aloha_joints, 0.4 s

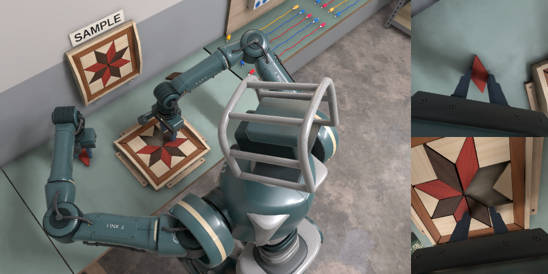R joints 111 10 -108 96 -70 75 -11, 410 19 29, 0 0 -100, 100 0 0, 39. L joints 89 47 -85 83 -91 95 -1, 531 282 20, 0 0 -100, -60 -80 0, 33. Torso joints 252. Base. Camera -122 422 1051, 36 -40 -84, -67 -74 6
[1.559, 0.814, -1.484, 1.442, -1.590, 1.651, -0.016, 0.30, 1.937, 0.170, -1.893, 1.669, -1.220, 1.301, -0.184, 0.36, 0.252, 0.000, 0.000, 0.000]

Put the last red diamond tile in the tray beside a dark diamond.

[1.611, 0.790, -1.458, 1.480, -1.556, 1.716, 0.033, 0.23, 1.970, 0.223, -1.861, 1.631, -1.183, 1.371, -0.265, 0.39, 0.252, 0.000, 0.000, 0.000]
